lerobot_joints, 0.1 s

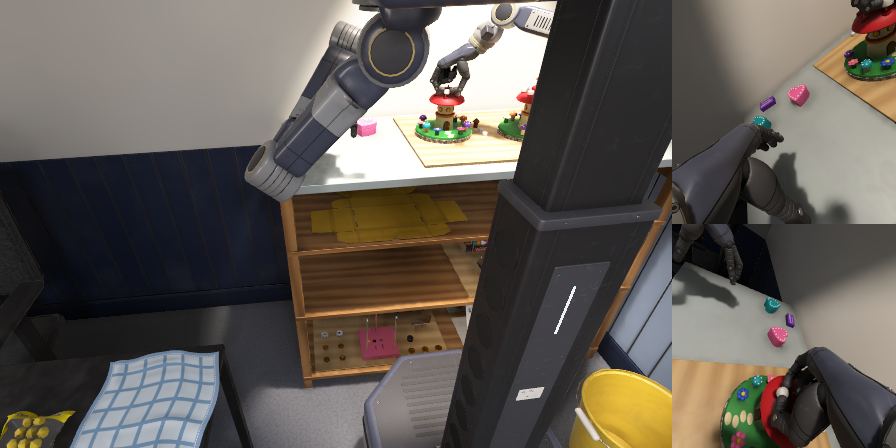R joints 37 77 -76 84 87 -65 -14, 544 -67 998, -2 6 -100, 53 85 3, 4, tips 18 33 106, 18 59 108, 7 45 64, -10 42 58, -22 41 52. L joints 71 46 -73 130 36 -98 32, 407 234 975, 0 0 -100, -100 0 0, 96, tips 15 12 123, 21 -106 124, 4 -106 125, -13 -107 122, -28 -104 102. Torso joints 585. Base. Camera -532 367 1303, 83 -8 -55, -11 -99 -3
{"right_j1.pos": 36.7, "right_j2.pos": 76.9, "right_j3.pos": -76.0, "right_j4.pos": 83.9, "right_j5.pos": 87.2, "right_j6.pos": -64.8, "right_j7.pos": -14.3, "right_grip.pos": 4, "right_thumb_x.pos": 18.0, "right_thumb_y.pos": 32.7, "right_thumb_z.pos": 106.5, "right_index_x.pos": 18.3, "right_index_y.pos": 59.0, "right_index_z.pos": 108.1, "right_middle_x.pos": 6.8, "right_middle_y.pos": 44.5, "right_middle_z.pos": 64.2, "right_ring_x.pos": -9.7, "right_ring_y.pos": 41.6, "right_ring_z.pos": 58.1, "right_little_x.pos": -21.6, "right_little_y.pos": 41.0, "right_little_z.pos": 52.4, "left_j1.pos": 71.2, "left_j2.pos": 45.6, "left_j3.pos": -73.1, "left_j4.pos": 130.3, "left_j5.pos": 36.0, "left_j6.pos": -97.6, "left_j7.pos": 32.1, "left_grip.pos": 100, "left_thumb_x.pos": 15.0, "left_thumb_y.pos": 12.0, "left_thumb_z.pos": 123.1, "left_index_x.pos": 21.1, "left_index_y.pos": -105.7, "left_index_z.pos": 124.2, "left_middle_x.pos": 4.0, "left_middle_y.pos": -106.2, "left_middle_z.pos": 125.3, "left_ring_x.pos": -12.6, "left_ring_y.pos": -106.9, "left_ring_z.pos": 121.5, "left_little_x.pos": -28.2, "left_little_y.pos": -104.4, "left_little_z.pos": 102.2, "t1.pos": 585.2, "forward.pos": 0.0, "left.pos": 0.0, "turn_left.pos": 0.0}

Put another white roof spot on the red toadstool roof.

{"right_j1.pos": 36.7, "right_j2.pos": 76.1, "right_j3.pos": -76.3, "right_j4.pos": 83.6, "right_j5.pos": 87.0, "right_j6.pos": -64.4, "right_j7.pos": -14.9, "right_grip.pos": 1, "right_thumb_x.pos": 17.8, "right_thumb_y.pos": 34.4, "right_thumb_z.pos": 105.4, "right_index_x.pos": 18.8, "right_index_y.pos": 56.5, "right_index_z.pos": 107.1, "right_middle_x.pos": 6.8, "right_middle_y.pos": 44.0, "right_middle_z.pos": 64.8, "right_ring_x.pos": -9.8, "right_ring_y.pos": 41.7, "right_ring_z.pos": 57.9, "right_little_x.pos": -21.0, "right_little_y.pos": 40.6, "right_little_z.pos": 52.8, "left_j1.pos": 71.2, "left_j2.pos": 45.6, "left_j3.pos": -73.1, "left_j4.pos": 130.3, "left_j5.pos": 36.0, "left_j6.pos": -97.6, "left_j7.pos": 32.1, "left_grip.pos": 100, "left_thumb_x.pos": 15.0, "left_thumb_y.pos": 12.0, "left_thumb_z.pos": 123.1, "left_index_x.pos": 21.1, "left_index_y.pos": -105.7, "left_index_z.pos": 124.2, "left_middle_x.pos": 4.0, "left_middle_y.pos": -106.2, "left_middle_z.pos": 125.3, "left_ring_x.pos": -12.6, "left_ring_y.pos": -106.9, "left_ring_z.pos": 121.5, "left_little_x.pos": -28.2, "left_little_y.pos": -104.4, "left_little_z.pos": 102.2, "t1.pos": 585.2, "forward.pos": 0.0, "left.pos": 0.0, "turn_left.pos": 0.0}
